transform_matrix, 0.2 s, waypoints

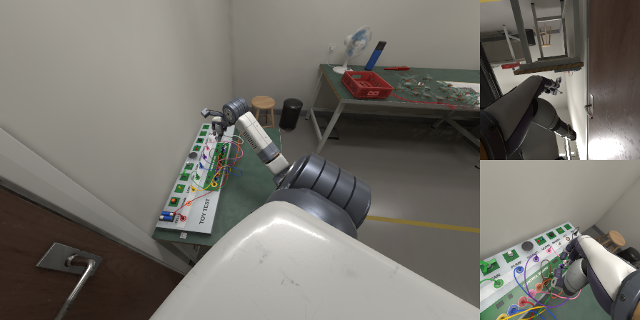R 518 -471 938, 12 24 -96, 84 -55 -4, 10, tips 18 29 106, 17 65 108, 6 43 74, -10 40 66, -21 39 59. L 92 278 735, 68 -20 70, -24 85 47, 96, tips 15 12 123, 21 -106 124, 4 -106 125, -13 -107 122, -28 -104 102. Base. Head -55 48. Camera 95 -64 1430, 38 -54 -75, -82 -57 0
right matrix: 0.535 0.837 0.116 0.518 0.803 -0.546 0.240 -0.471 0.264 -0.035 -0.964 0.938; gripper: 0.010; thumb: 0.018 0.029 0.106; index: 0.017 0.065 0.108; middle: 0.006 0.043 0.074; ring: -0.010 0.040 0.066; little: -0.021 0.039 0.059
left matrix: 0.689 -0.238 0.684 0.092 0.490 0.849 -0.199 0.278 -0.534 0.472 0.702 0.735; gripper: 0.096; thumb: 0.015 0.012 0.123; index: 0.021 -0.106 0.124; middle: 0.004 -0.106 0.125; ring: -0.013 -0.107 0.122; little: -0.028 -0.104 0.102
base: 0.000 0.000 0.000
head: -0.961 0.844

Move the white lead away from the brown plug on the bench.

right matrix: 0.637 0.768 0.073 0.526 0.755 -0.640 0.142 -0.540 0.156 -0.036 -0.987 0.956; thumb: 0.018 0.028 0.106; index: 0.017 0.064 0.108; middle: 0.006 0.043 0.075
left matrix: 0.689 -0.238 0.684 0.092 0.490 0.849 -0.198 0.278 -0.534 0.472 0.702 0.735
head: -0.958 0.843
